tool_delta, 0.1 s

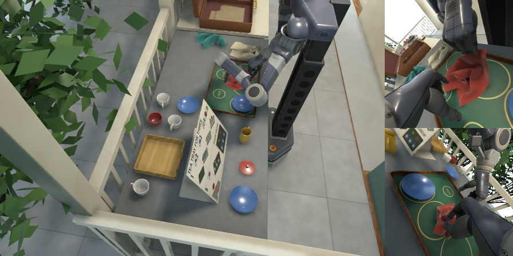R 374 1170 1219, -2 100 0, -96 -2 -27, 0, tips 15 40 123, 17 54 124, 7 45 63, -10 43 56, -22 42 51. L 229 1181 1225, 1 100 1, -50 2 -87, 54, tips 15 1 126, 15 -92 127, 6 -43 74, -10 -40 66, -21 -39 59. Base. Camera 1270, 0 82 57, 100 0 0

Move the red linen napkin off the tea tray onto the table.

R501500503500500500500t505535480i507468481m500500500r500500500l500500500 L501499508500500494498t500496498i500499498m500500501r500500501l500500501 B500500500
